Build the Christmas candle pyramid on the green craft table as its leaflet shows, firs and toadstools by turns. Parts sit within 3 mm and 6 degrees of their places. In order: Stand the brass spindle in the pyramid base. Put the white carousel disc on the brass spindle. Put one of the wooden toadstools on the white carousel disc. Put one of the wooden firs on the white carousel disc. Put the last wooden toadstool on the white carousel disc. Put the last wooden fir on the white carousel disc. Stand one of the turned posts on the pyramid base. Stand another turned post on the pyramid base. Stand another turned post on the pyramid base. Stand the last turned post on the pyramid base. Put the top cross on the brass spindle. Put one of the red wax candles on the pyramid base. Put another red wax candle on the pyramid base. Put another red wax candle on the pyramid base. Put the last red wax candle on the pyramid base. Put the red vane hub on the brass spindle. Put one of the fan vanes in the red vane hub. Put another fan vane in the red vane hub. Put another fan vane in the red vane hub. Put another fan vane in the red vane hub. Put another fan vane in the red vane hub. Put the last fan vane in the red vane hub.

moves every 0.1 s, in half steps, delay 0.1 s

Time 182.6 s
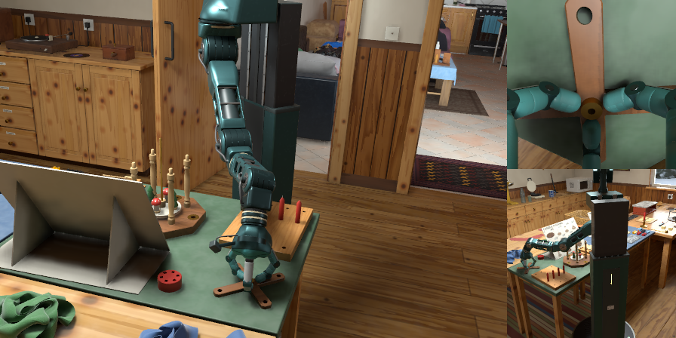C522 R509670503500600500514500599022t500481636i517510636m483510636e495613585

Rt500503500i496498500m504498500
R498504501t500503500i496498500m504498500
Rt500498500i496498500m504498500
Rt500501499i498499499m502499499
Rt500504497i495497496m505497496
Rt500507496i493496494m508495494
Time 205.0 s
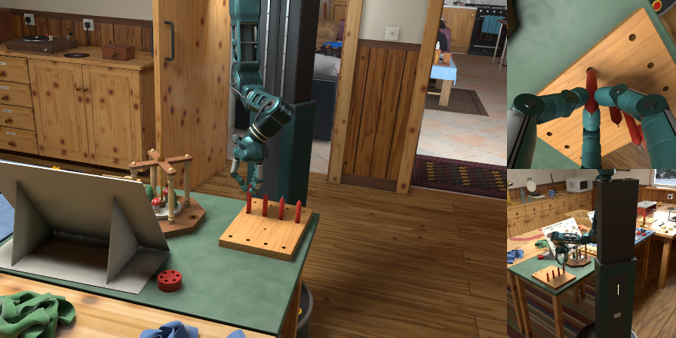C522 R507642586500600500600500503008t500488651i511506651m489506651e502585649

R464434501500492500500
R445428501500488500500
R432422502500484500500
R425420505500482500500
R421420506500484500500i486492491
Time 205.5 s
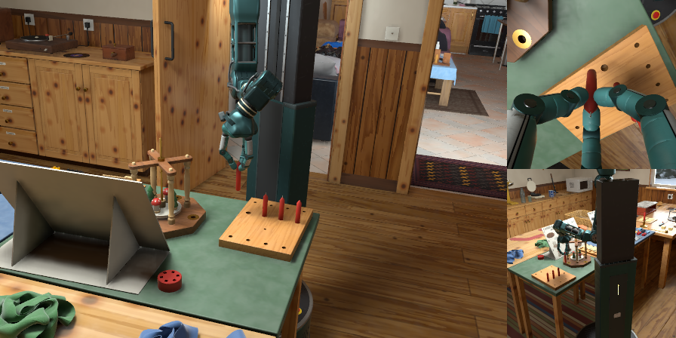C522 R495624586501600500599499514008t500487652i509505651m489507652e499585651

R419424507500484500500
R417426507500486500500
R415430508500486500500
R410434510500486500500
R405444510500486500500m517489489
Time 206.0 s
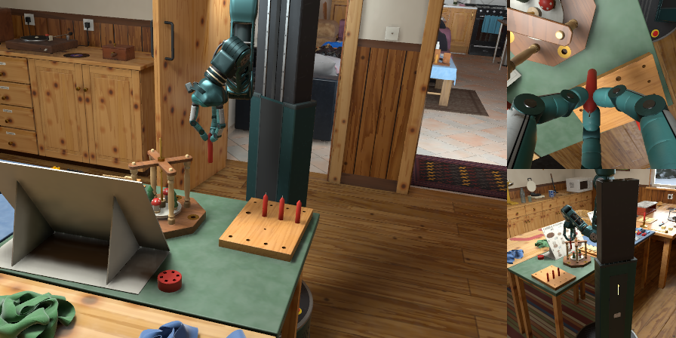C522 R473604588502600499596498527008t500487652i510505651m489507652e494584646

R400454507500486500500i487491492m517489489
R395468505501484502500m517489489
R392484502501482502500t500514492i487491492m517488489
R392506497500484500500m516488488
R394524497498484501500i487491492m516488489
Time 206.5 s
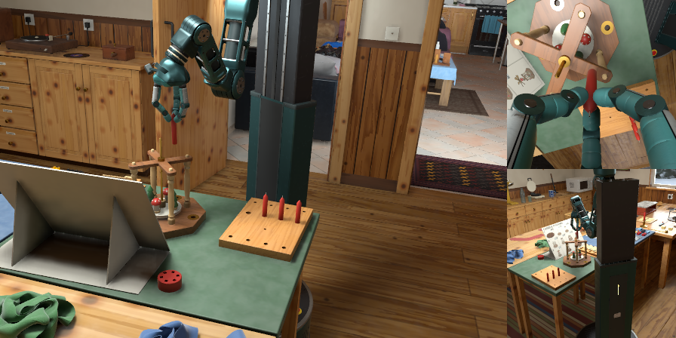C522 R446596590503600500591497541008t500487652i510506651m489507652e483582639

R402548496498484501500i487491492m516488489
R416568497498486501500i487491492m516488489
R435586497498490501500i487491492m516488489
R454598496498494501500i487491492m516488489
R470608499498496501500i487491492m516487489
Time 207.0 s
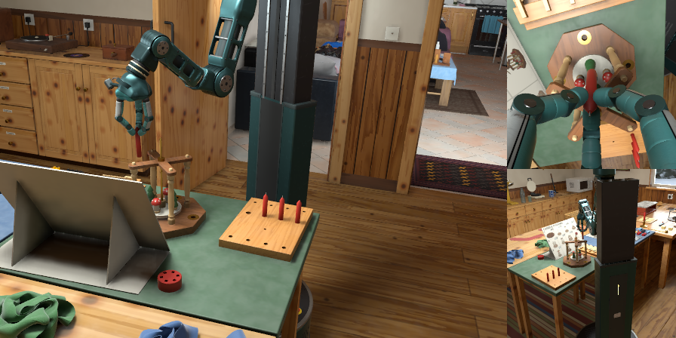C522 R424611589504600500586497551008t500487652i510506651m489507652e478581642

R481610501498496501500i487491492m516487489
R492608501i487491492m516487489
R497598499i487491492m516487489
R502578499500500500500i488491492m516487489
R503554501i488491492m516487488
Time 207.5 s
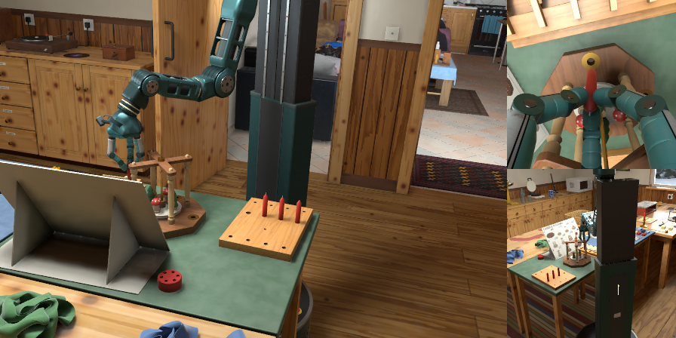C522 R419638589505600499585496553008t500487652i510506651m489507652e479582644

R503528501i488491492m516487488
Ri488491492m516487488
Ri488491492m516486489
Ri488491492m515486489
Ri488491492m515486488
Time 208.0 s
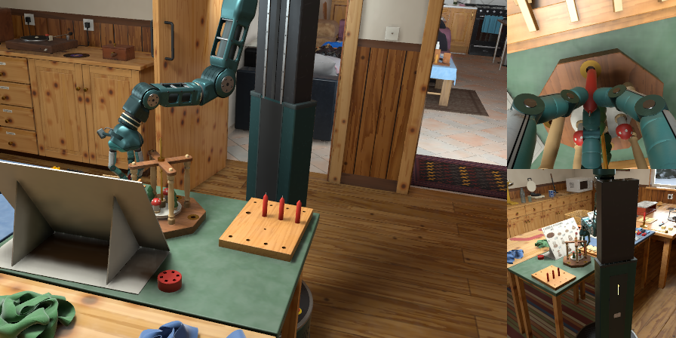C522 R420643589505600499585496553008t500487652i510506651m489506652e479582645

R500504500498500501500i488491492m515486488
R500510500496500500500i488491492m515486488
R499512503494500500500i488491492m515486489
R499510503494502500500i488491492m515486489
R501510502t499515492i488491492m515486488
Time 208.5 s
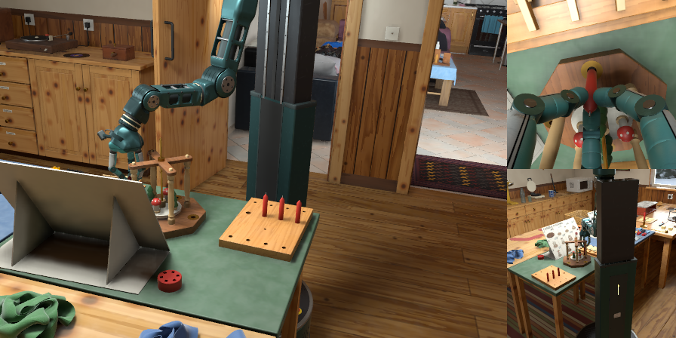C522 R419645589505600496585498553008t500487652i510506651m489507651e480583646

R500508500t499515492i488491493m515486489
R500506500t499515492i488491493m515485489
R499506498t499515492i489491493m515485489
R500508500t499515492i489491493m515485489
R500510500t499515492i489491493m515485489
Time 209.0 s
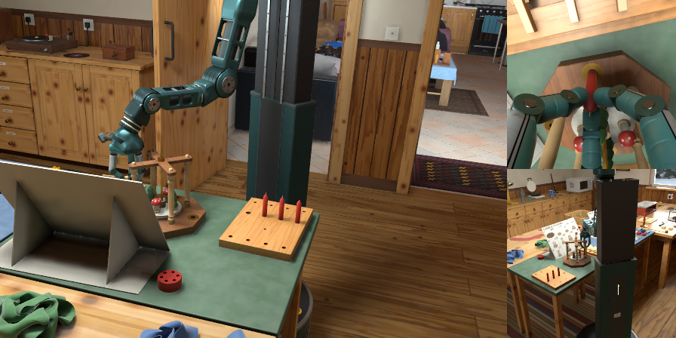C522 R419647589505600495585499553008t500487652i510506651m489507652e480583646

R500512500t499515492i489491493m515485489
R500512500i489491492m515485488
R499510498i489491492m515485488
R500510500t499515492i489491493m515485488
R500506500i489491493m515485488
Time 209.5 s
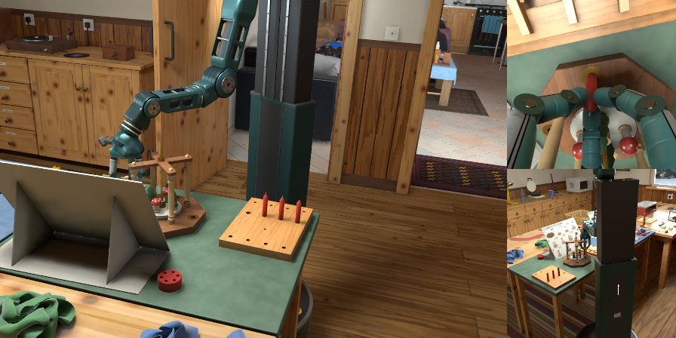C522 R419650589505600495585498553008t500487652i510506651m489507651e480582646

Ri489491493m515485488
Ri490492493m515485488
Ri490492493m515485488
Rt499511494i492494495m512489492
Rt500504498i497498499m504496498
Rt500499500i501500500m499500500
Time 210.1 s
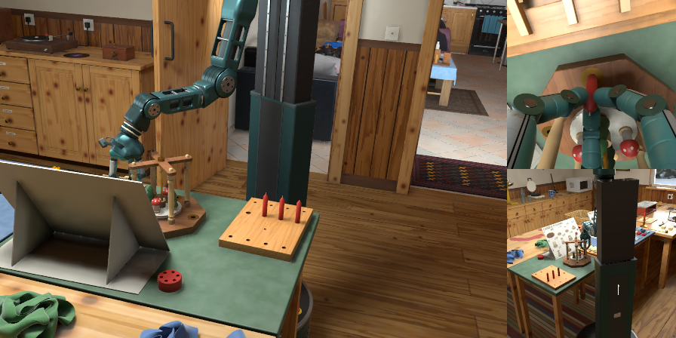C522 R419650589505600495585499553010t500486652i510506651m488507652e480583646

Rt500499500
Rt500499500i502501500m499501500
Rt500498500i502501500m498501500
Rt500495500i505503500m496503500
Rt500495500i505503501m495503500
Rt500496500i505503501m497502500
hold
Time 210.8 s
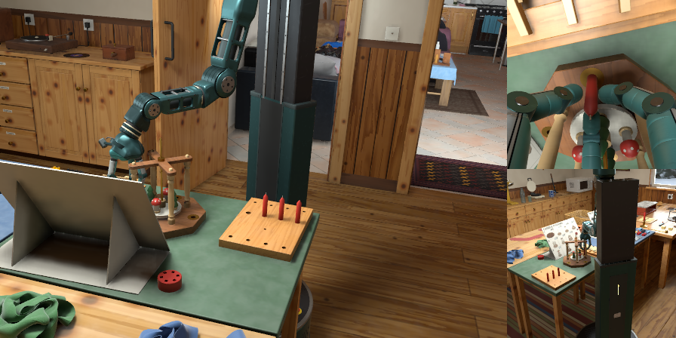C522 R419650590505600495585499553023t500480652i516509652m482510652e480583646

hold
hold
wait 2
R500480500t500499500i501501500m498501500
R500458500
R501440502
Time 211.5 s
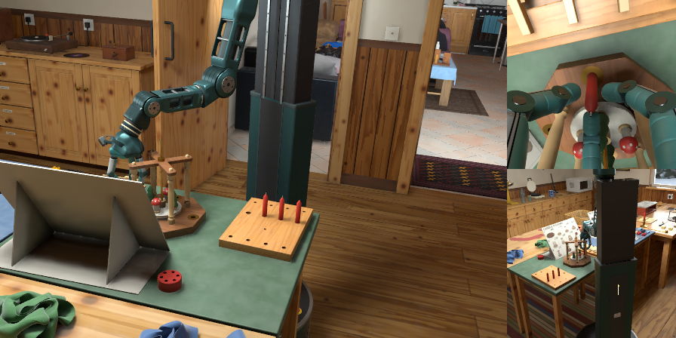C522 R419646589504600495585499553027t500478652i519511652m481511652e480583646

R503430507
R508414516502504499500
R515404522502508499500
R527406526502508499500
R543414524502508499500
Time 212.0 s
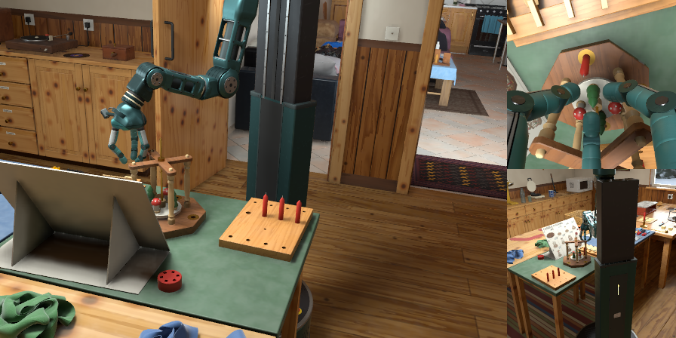C522 R422624594504600495587499549028t500478652i519511652m480511652e483584648

R563430521504508499500
R578448516504508500500
R593470508503508501500
R604486504502508499500
R611498499502508499500
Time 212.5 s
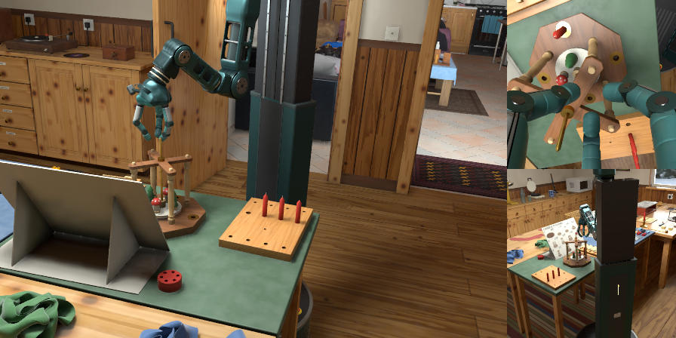C522 R444612597502600496591500543028t500478652i519511652m480511652e492585654

R609506494502508499500
R607516488502508499500
R605522484502508499500
R606526480502508499500
R603530479501508497500
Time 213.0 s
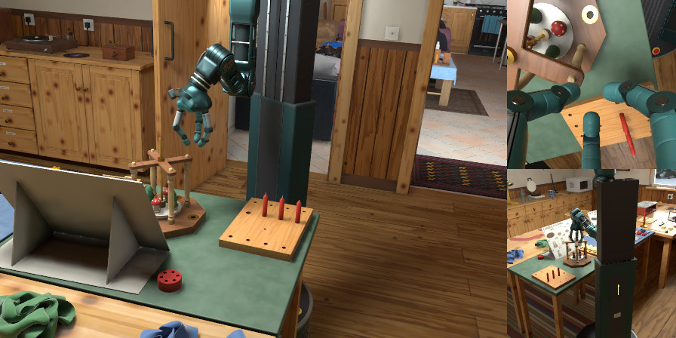C522 R472616594501600497593500536028t500478652i519511652m480511652e497586661

R602534477501508497500
R599538474502510499500
R598542472502510499500
R596544473502510499500
R595546473502510499500
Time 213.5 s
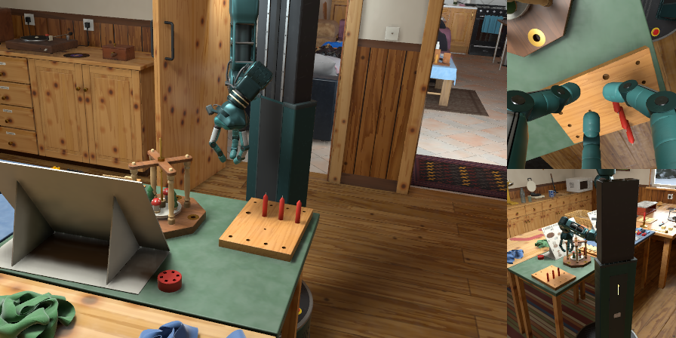C522 R497626587500600499596500528028t500478652i519511652m480511652e499585655

R593548476502508499500
R587552476502508499500
R574554481500508500500
R551548487
R528538494499502498500
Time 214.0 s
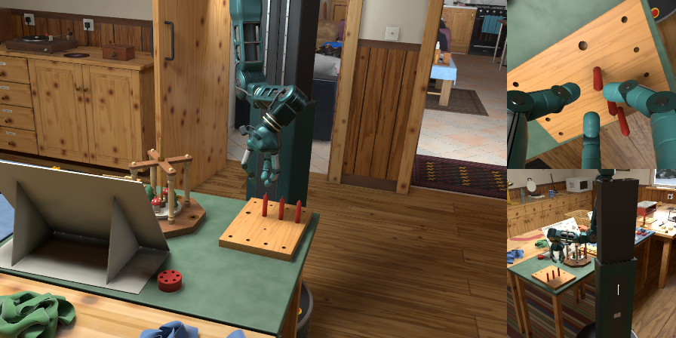C522 R518639582499600499598501521028t500478652i519511652m480511652e506584645

R509522497
hold
R498500501
hold
R500504500
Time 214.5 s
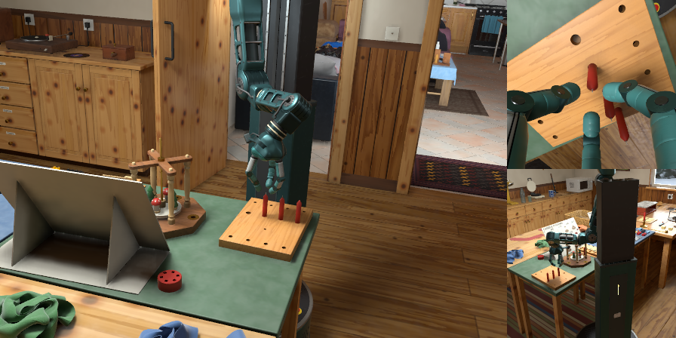C522 R519642582500600499598500521028t500478652i519511652m480511652e506583644

R500520500
R499536503502500499500
R499542503
R499536503
R500522500
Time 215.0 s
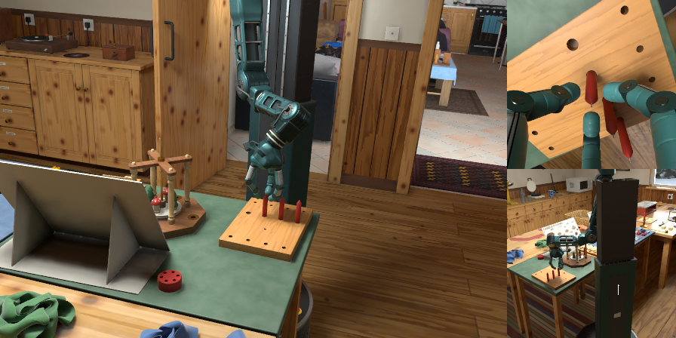C522 R519650582500600500598500521028t500478652i519511652m480511652e506583644

hold
hold
hold
Rt500505500i496498500m504498500
Rt500510500i492495500m509495500
Rt500502499i497498499m503498499
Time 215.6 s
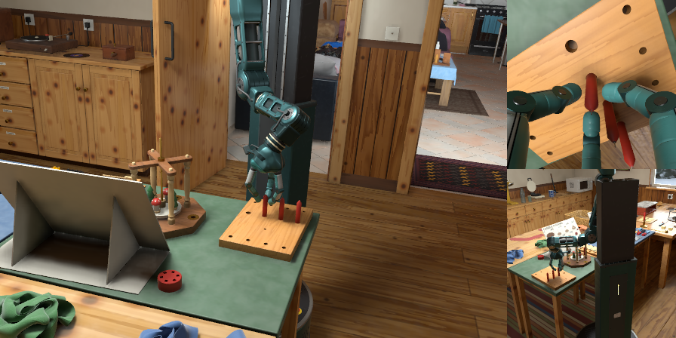C522 R519651582500600500598500521020t500483652i516509652m484509652e506583644

Rt500507497i490494496m509495496
Rt500503500i497498500m503499500
Rt500502502m501499502
Rt500501499i497498498m503498498
Rt500507495i489494493m511494493
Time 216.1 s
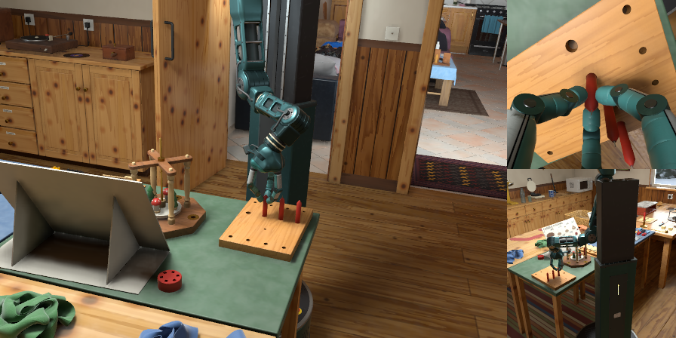C522 R519651582500600500598500521011t500486652i512507652m488507652e506583644

Rt500512492i484491488m516491488
Ri485491490m515492490
Rt500510494m514492491
Rt500510495
Ri486492491
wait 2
R500480500
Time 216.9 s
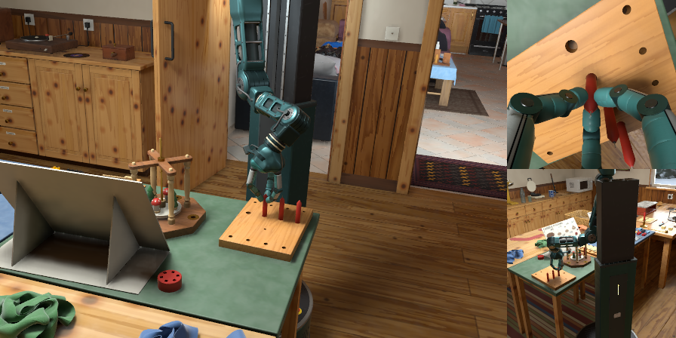C522 R519651582500600500598500521009t500487650i510506650m489506650e506583644

R500460500
R498450501
R496448500
R483452494502498499500
R466460483
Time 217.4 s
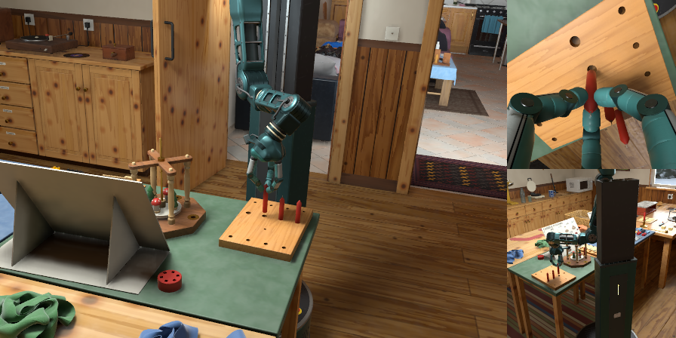C522 R518640582500600500598500521009t500487650i510506650m489506650e506584644

R442464470502496499500
R423462458502494499500
R412464454
R407466451500496500500
R405468452501494502500
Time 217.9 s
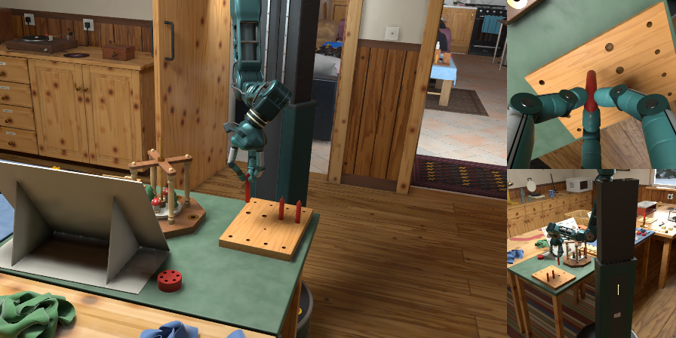C522 R501630573501600502597498524009t500487650i510506650m489506650e502583639

R405470452501494502500
R406472454500494500500
R406472454500494500500
R404474455500494500500
R402476455501494502500
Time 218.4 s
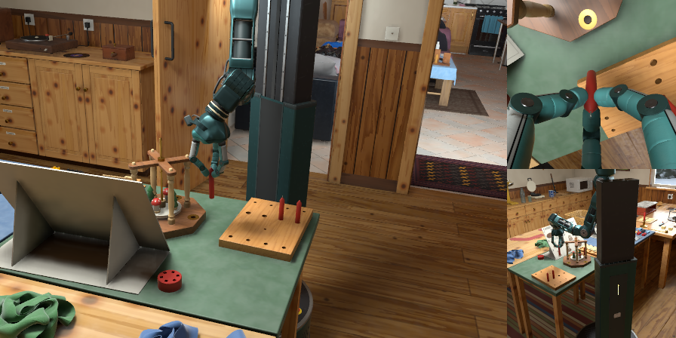C522 R476623560502600503595497530009t500487650i510506650m489506650e494578627

R401482458501494502500
R401490462500494500500
R405508475500494500500
R415524489
R427546506501496502500
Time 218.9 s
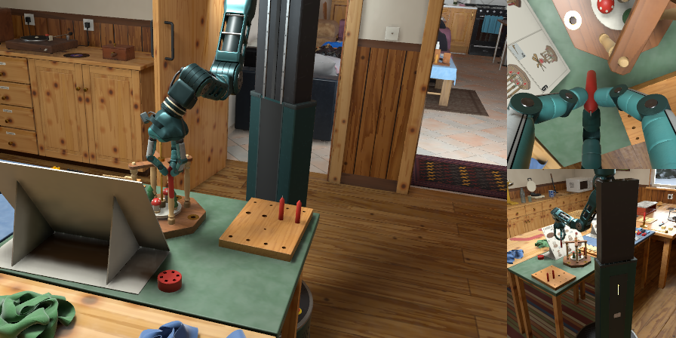C522 R450621552502600505594497535009t500487650i510506650m489506650e483572618

R439564519500496500500
R453578528500496500500
R468578529
R484566519
R493546509
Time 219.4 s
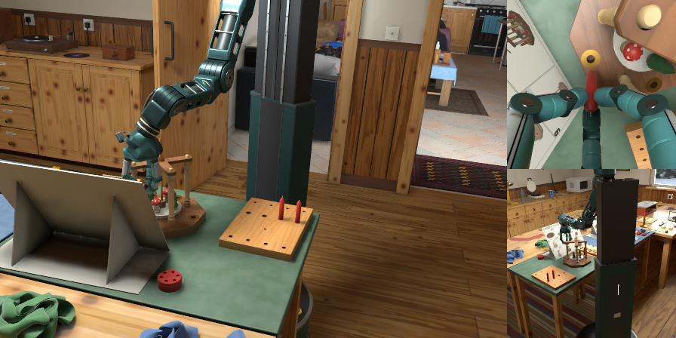C522 R437639557502600505593496537009t500487650i510506650m489506650e479573620

R499524503
hold
R502500499500498500500
hold
hold
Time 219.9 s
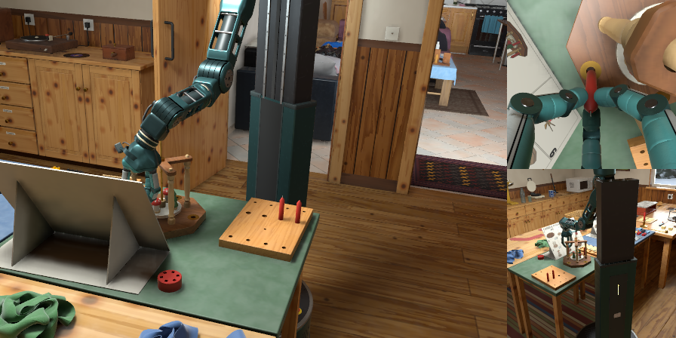C522 R436643557502600505593496538009t500487650i510506650m489506650e478573620

R500500500
R500504500498496501500
R500510500499490503500
R500512500499486503500
R501512502500488500500
R501510502500492500500
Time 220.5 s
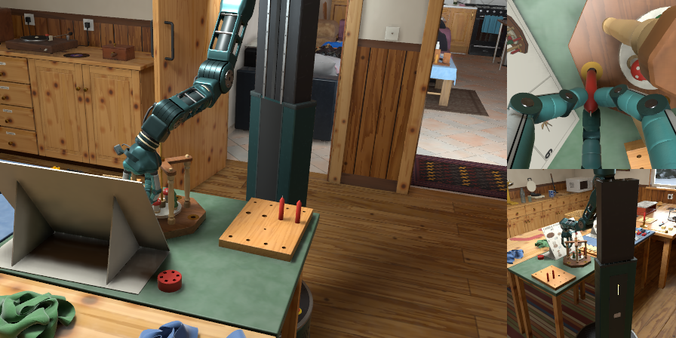C522 R436645557500600504590498544009t500487650i510506650m489506650e479574621

R500508500500496500500
R500506500
R500506500
R500508500
R500510500
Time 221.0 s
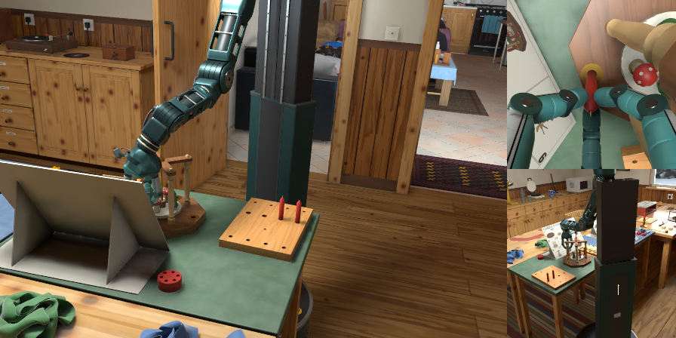C522 R437647557500600505588497547009t500487650i510506650m489506650e479573621

R500512500
R500512500
R500512500
R500510500
hold
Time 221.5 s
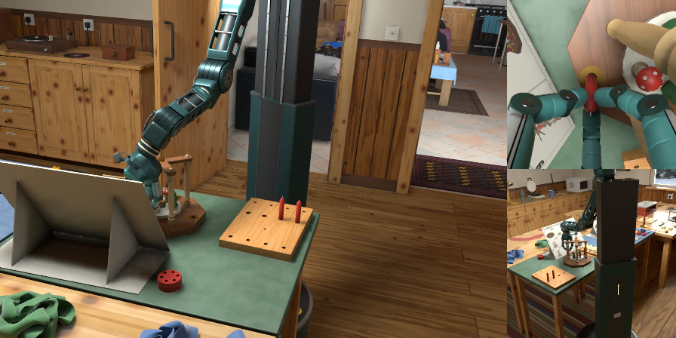C522 R437650557500600505588497547009t500487650i510506650m489506650e478573620

hold
R500500500 B500500500
hold
hold
hold
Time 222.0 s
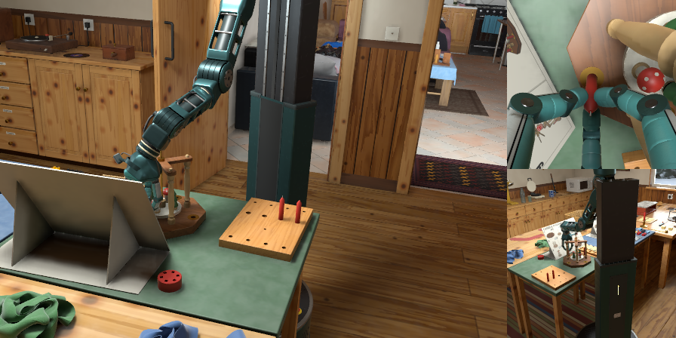C522 R437650558500600505588497547009t500487650i510506650m489506650e478573620

Rt500511494i487491492m513492492
hold
Rt500506497i493495496m508495496
Rt500501500i499499500m501499500
Rt500499500i501500500m499500500
Rt500498500i501501500m499501500
Rt500498499i501501499m499501499
Rt500498500i502501500m498501500
Ri502501500m498501500
Rt500499500i502501500
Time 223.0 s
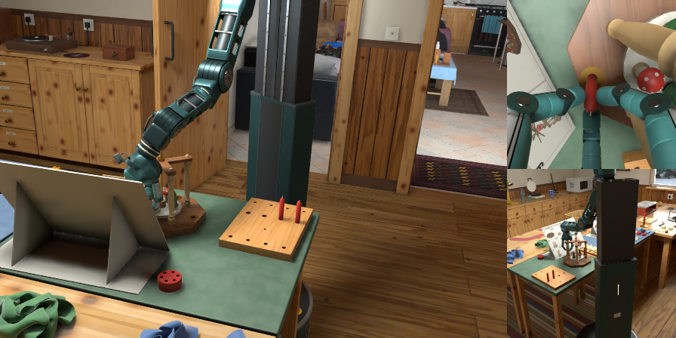C522 R437650557500600505588497547015t500484651i513508651m486508650e478573620

Rt500497501i503502501m497501501
R500498500t500497501i503502501m497502501
Rt500497501i503502501m497502501
Rt500498501i502501501m498501501
hold
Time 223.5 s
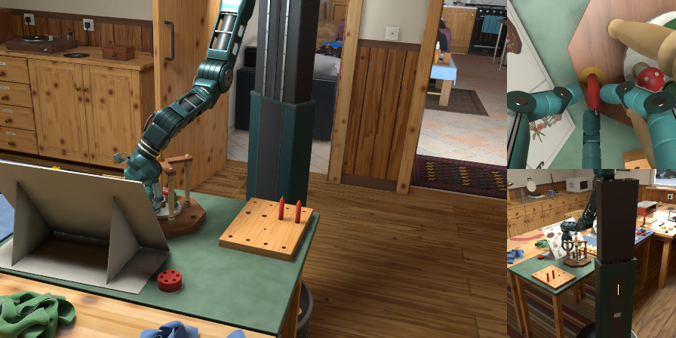C522 R437650557500600505588498547024t500480652i517510652m483510652e478573621

Rm499501501
Rt500499500
R500490500t500498500i501501500m499501500
R500470500
R501456497t500499500
R504452494
R512452481
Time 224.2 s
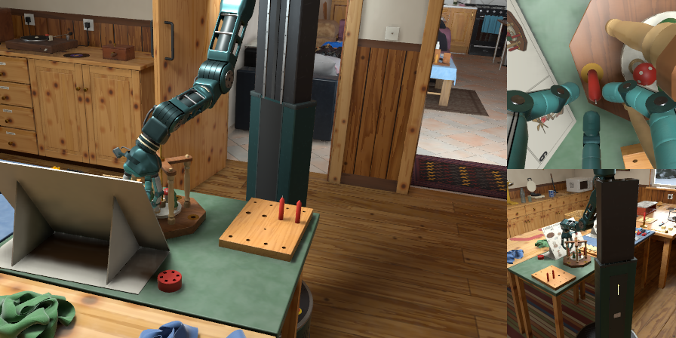C522 R437644557500600504588498547028t500477652i519511652m481511652e479574622

R523448457500502500500
R540448440
R557452436498504501500
R572460447498506501500
R583472471498508501500
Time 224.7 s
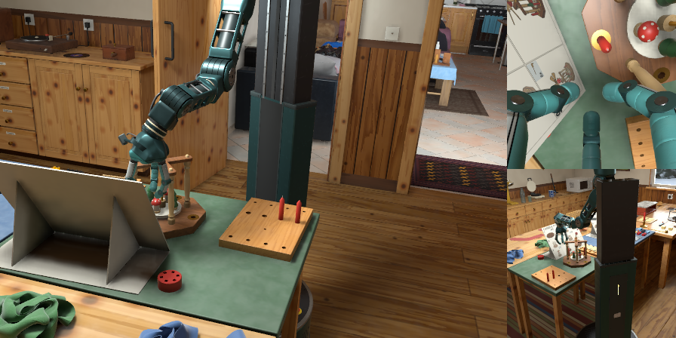C522 R446631545500600503589499545028t500477652i519511652m481511652e483569613

R591484498499508498500
R598494521499508498500
R602502534500510500500
R604508544500510500500
R602512550500508500500
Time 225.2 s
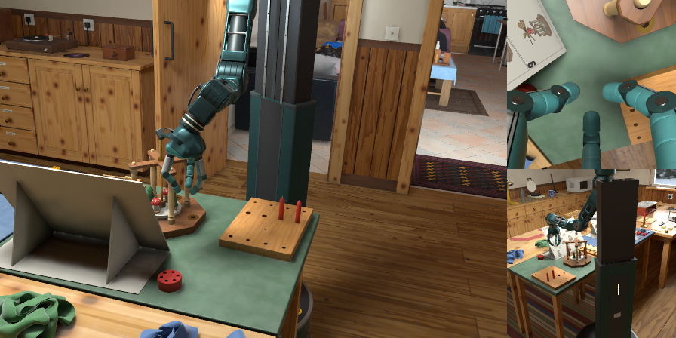C522 R471628547500600502593499537028t500477652i519511652m481511652e495575620

R601512552499508498500
R599514553499508498500
R598514551500508500500
R599516553500508500500
R599514553499508498500
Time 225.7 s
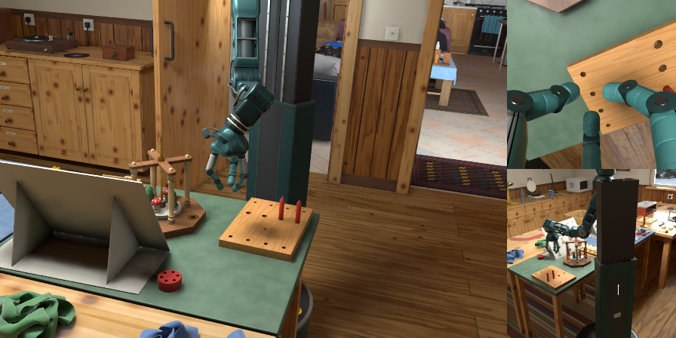C522 R498632561499600501595500530028t500477652i519511652m481511652e504580631

R599516553501508497500
R599518553502508499500
R594520552500508500500
R584524548499506498500
R565528538501506497500
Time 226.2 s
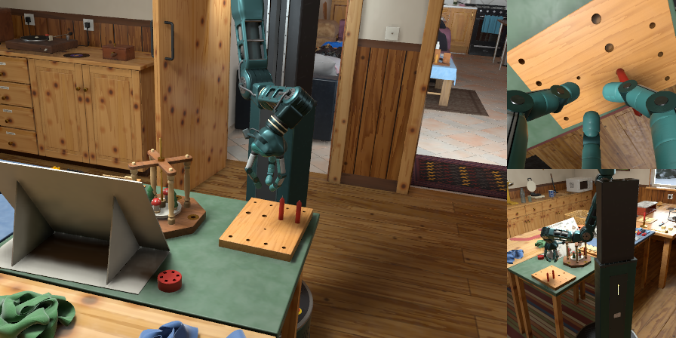C522 R523636574499600499597501523028t500477652i519511652m481511652e510581637

R541530523
R519526510
R505514502
hold
hold
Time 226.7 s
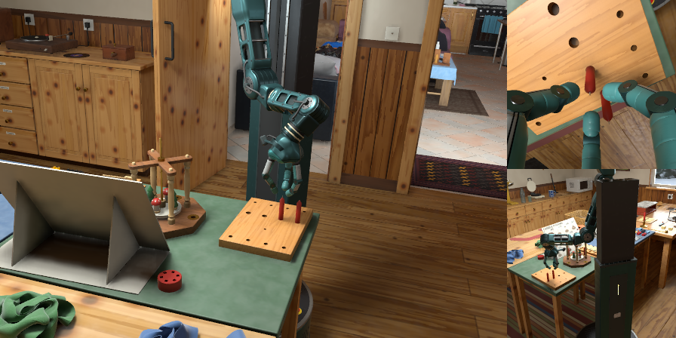C522 R531642579500600500598500521028t500477652i519511652m481511652e512581638

hold
R501520497498500501500
R500540496
R500544496
R501536497
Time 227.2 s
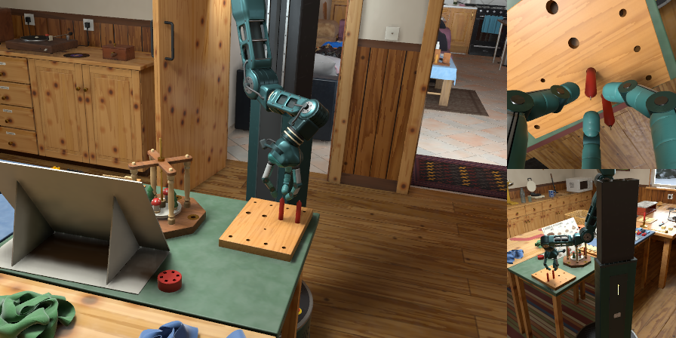C522 R531647578500600500598500521028t500477652i519511652m481511652e513581637

R500522500
hold
hold
hold
Rt500505500i496498500m504497500
